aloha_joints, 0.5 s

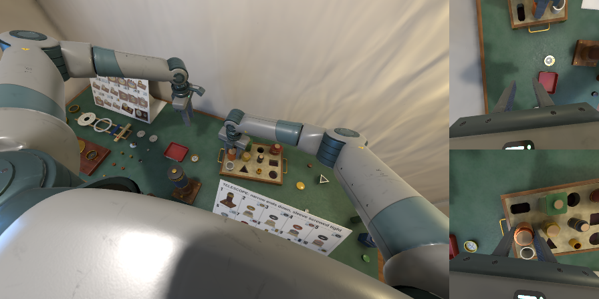R joints 61 -1 -98 78 -118 77 -88, 511 124 60, 0 0 -100, -14 -99 0, 49. L joints 81 56 -106 104 79 -68 -29, 557 360 177, 0 0 -100, -99 -17 0, 45. Torso joints 884. Base. Camera 119 26 811, 46 17 -87, 34 -94 0
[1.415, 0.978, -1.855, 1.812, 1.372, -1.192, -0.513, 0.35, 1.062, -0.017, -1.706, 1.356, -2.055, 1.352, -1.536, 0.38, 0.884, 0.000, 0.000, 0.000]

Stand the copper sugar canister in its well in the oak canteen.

[1.415, 0.978, -1.855, 1.812, 1.372, -1.192, -0.513, 0.35, 1.051, -0.021, -1.714, 1.338, -2.063, 1.339, -1.543, 0.50, 0.884, 0.000, 0.000, 0.000]
